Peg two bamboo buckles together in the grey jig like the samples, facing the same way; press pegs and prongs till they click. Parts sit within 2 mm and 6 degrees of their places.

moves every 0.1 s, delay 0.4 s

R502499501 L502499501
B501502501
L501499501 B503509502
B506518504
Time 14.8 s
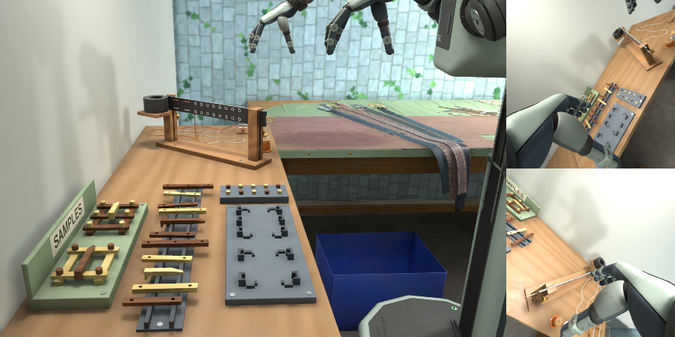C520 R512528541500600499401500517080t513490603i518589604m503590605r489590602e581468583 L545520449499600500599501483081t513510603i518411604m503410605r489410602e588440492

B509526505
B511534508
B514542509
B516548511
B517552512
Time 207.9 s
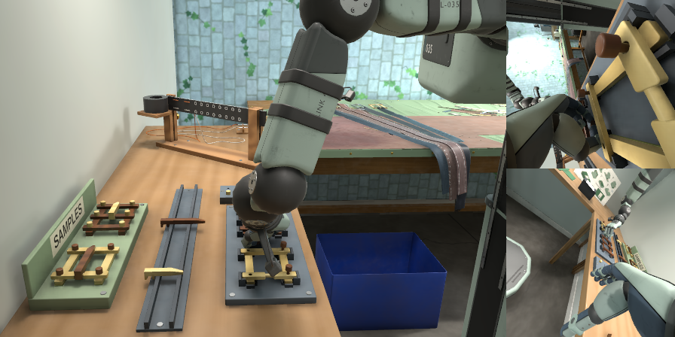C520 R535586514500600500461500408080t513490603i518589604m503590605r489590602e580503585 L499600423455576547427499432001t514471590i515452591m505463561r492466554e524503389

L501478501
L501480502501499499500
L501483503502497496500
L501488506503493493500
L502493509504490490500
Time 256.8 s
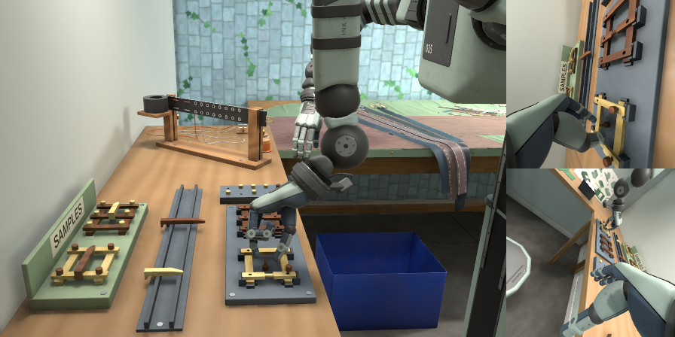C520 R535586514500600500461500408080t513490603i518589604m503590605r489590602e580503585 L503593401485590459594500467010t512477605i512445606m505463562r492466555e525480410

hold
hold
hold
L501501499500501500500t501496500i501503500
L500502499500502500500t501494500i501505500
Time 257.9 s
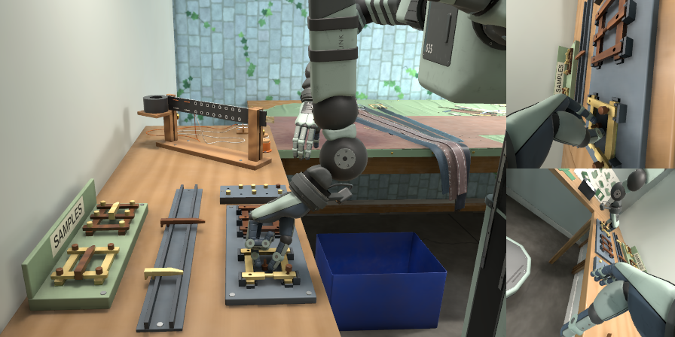C520 R535586515500600500461500408080t513490603i518589604m503590605r489590602e580503585 L503597401485590460593500464003t513471605i513448606m505463562r492466555e524484410

Lm500500497
Lt501491498i502512497r500500497
Lm500500497
hold
Lm500500497r500500498
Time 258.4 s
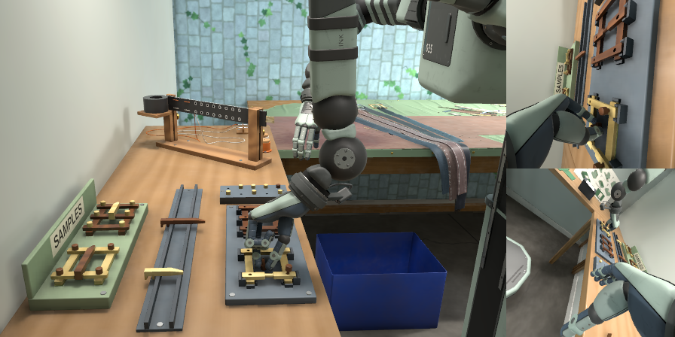C520 R535586515500600500461500408080t513490603i518589604m503590605r489590602e580503584 L503597401484590460593500464000t512468605i513450606m505463561r492466554e524484410

L503502498
L503501498
L502500498
L502497498r500499499
L502493499
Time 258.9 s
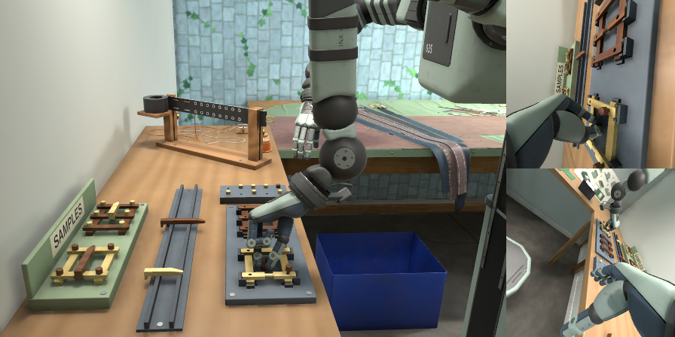C520 R535586515500600500461500408080t513490603i518589604m503590605r489590602e580503584 L503597401484590460593500464000t512468605i513450607m505463557r492466551e524484410

L501491499t502492497i501508497
L501490500
L501492499t502492498m500500501r500500501
Li501508498
L501499499
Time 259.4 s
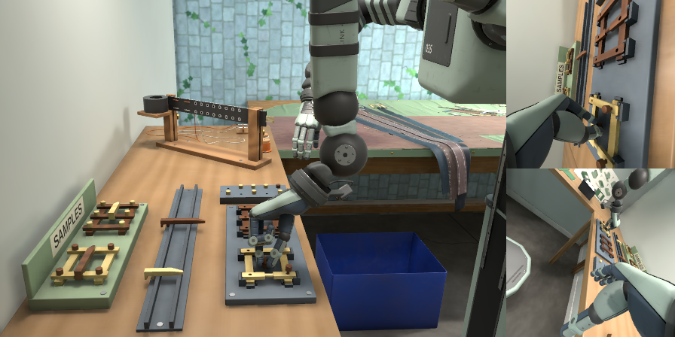C520 R535586514500600500461500408080t513490603i518589604m503590605r489590602e580503585 L503595401485590460593500464000t512469605i513451607m505463556r492465550e525482410

hold
hold
L501499499
L501496499
L501493499
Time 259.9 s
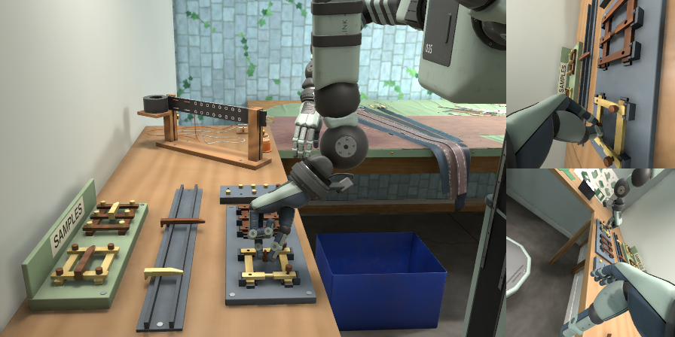C520 R535586514500600500461500408080t513490603i518589604m503590605r489590602e580503585 L503593401485590460593499465000t513469606i513451607m505463557r492465551e526479410

L501491499
L501490500
L501491501503501499500
L501492504507502497500
L501495506512502494500
L500497508515503492500
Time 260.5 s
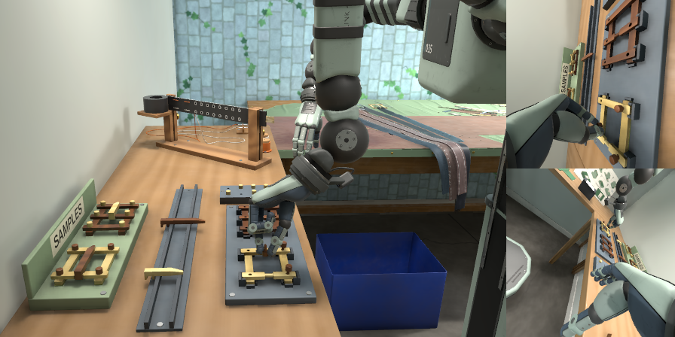C520 R535586514500600500461500408080t513490603i518589604m503590605r489590602e580503585 L503590401485590460594499465000t513469606i513451607m505463557r492465551e527476410

L499498509517504492500
L500499510517504492500
L500499510517504492500
L500499510518504492500
L500500510518504492500
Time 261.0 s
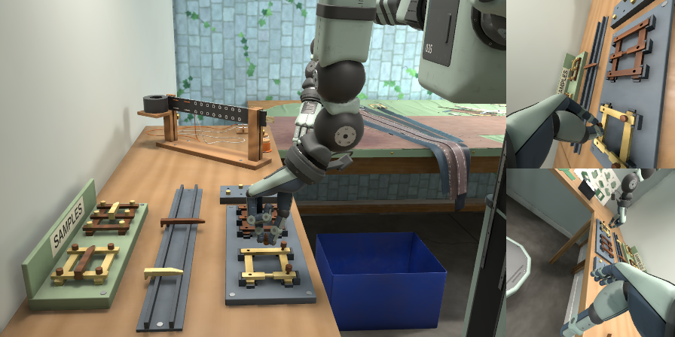C520 R535586514500600500461500408080t513490603i518589604m503590605r489590602e580503585 L503587405493597477592497461000t513469606i513451607m505463557r492465551e530470399

L500500510517504492500
L500500510517504492500
L500500510517504492500
L500504510517504492500
L500507510516504492500
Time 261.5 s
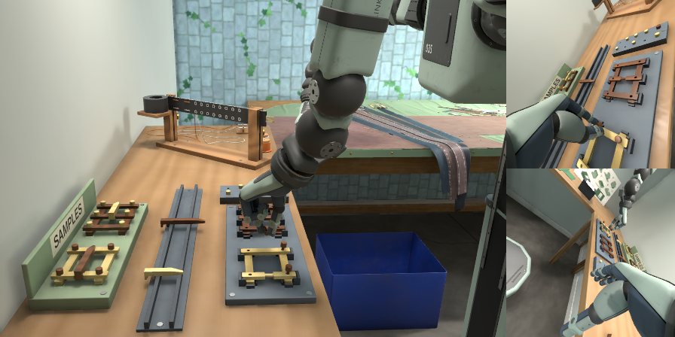C520 R535586514500600500461500408080t513490603i518589604m503590605r489590602e580503585 L504587412508599509588497453000t513469606i513451607m505463557r492465551e533473382

L501512507513503493500
L501514506510502495500
L501513503506501497500
L501510502503500499500
L501505501
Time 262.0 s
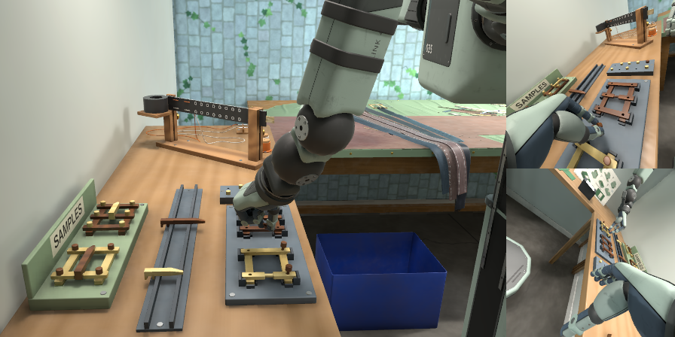C520 R535586514500600500461500408080t513490603i518589604m503590605r489590602e580503585 L504589418524590536584499445000t513469606i513451607m505463557r492465551e533482373

hold
hold
hold
hold
hold
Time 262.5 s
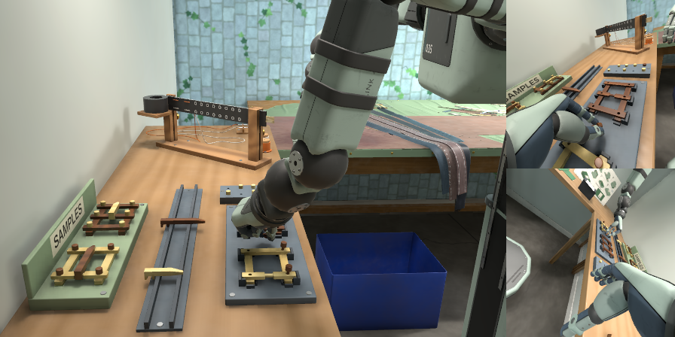C520 R535586514500600500461500408080t513490603i518589604m503590605r489590602e580503585 L504595420528586542583501444000t513469606i513451607m505463557r492465551e531492371

L501500500
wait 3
L501501500
L502505500500501500500
L502507500
L502506500
L501503500
L501502500
hold
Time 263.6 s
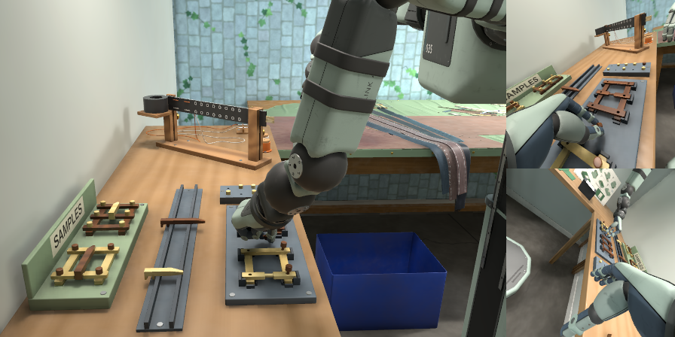C520 R535586514500600500461500408080t513490603i518589604m503590605r489590602e580503585 L504596420528586542583500444000t513469606i513451607m505463557r492465551e531493372

L502502500
hold
Lt500491497i502509497
Li502510497
Lm500500499r500500499
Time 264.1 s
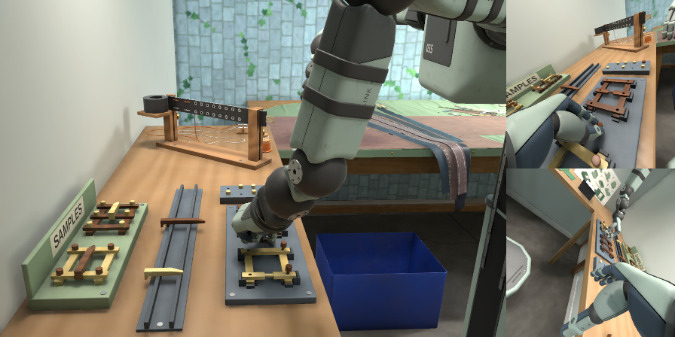C520 R535586514500600500461500408080t513490603i518589604m503590605r489590602e580503585 L504597420528586542583501444000t513469606i513451607m505463557r492465551e531495372

hold
Lt500495499i500506499
L502502500501500499500t500499500i500501500m500500501r500500501
L502502500502500499500t500501500i500500499m500500501r500500501
Li500499500
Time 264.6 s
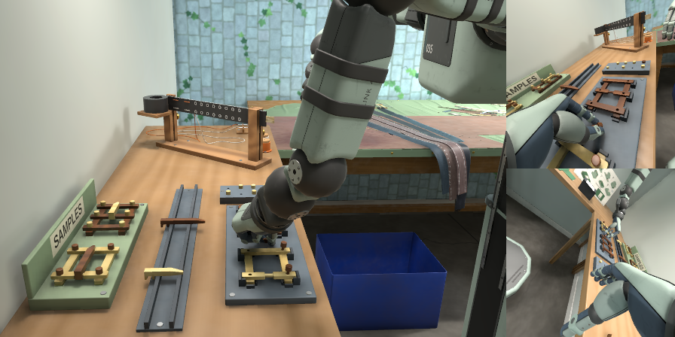C520 R535586514500600500461500408080t513490603i518589604m503590605r489590602e580503584 L504597420528586542583501444000t513469605i514451607m505463557r492465550e531495372

Lt500501500
Lt500502500i500498500
L502501499t500505500i500494499
L502500499t499508499i499490497m500500502r500500502
L502499499t498512498i499487495m500500504r500501503
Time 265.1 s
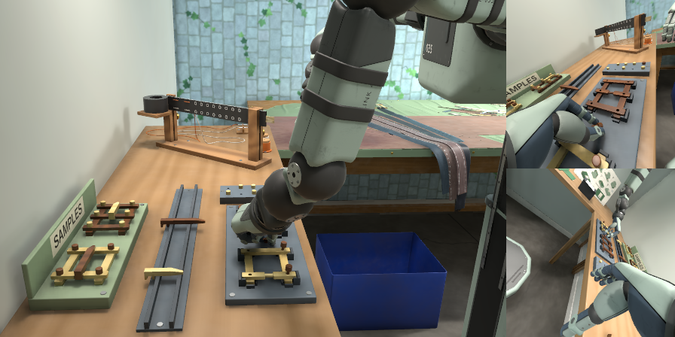C520 R535586514500600500461500408080t513490603i518589604m503590605r489590602e580503584 L504597420529585543583501443001t514470606i513451607m505463557r492465551e531495371

L501496500t498512498i499490497m500500502r500501504
L501491500t499507499i500497501m500500502
L501485500t500500501i500502502m500500502
L501481500t500497501i500503502
L501480500
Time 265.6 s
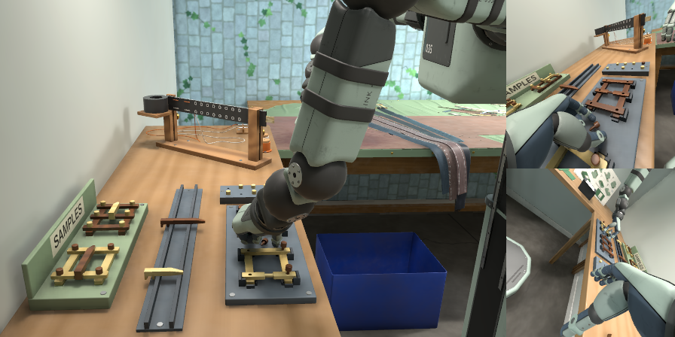C520 R535586514500600500461500408080t513490603i518589604m503590605r489590602e580503585 L504597420529585543583501444014t513479604i513441603m505463560r492466553e531495371

L501483499t500498500m500500501
L501489499
L501494500
hold
hold
